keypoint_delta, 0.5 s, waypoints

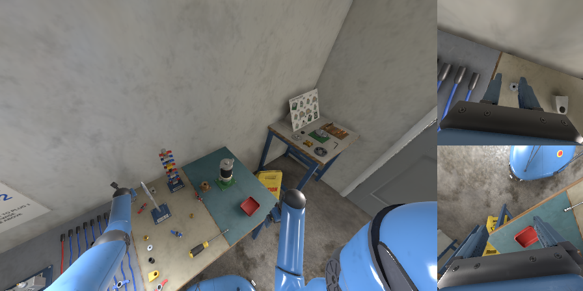R 272 759 265, 0 100 0, -98 0 -19, 94. L -546 893 454, -36 85 39, 74 0 68, 36. Base. Camera 939, 0 70 71, 100 0 0

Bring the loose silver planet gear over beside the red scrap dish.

R500500500 L510510502507500504504500509 B500500500
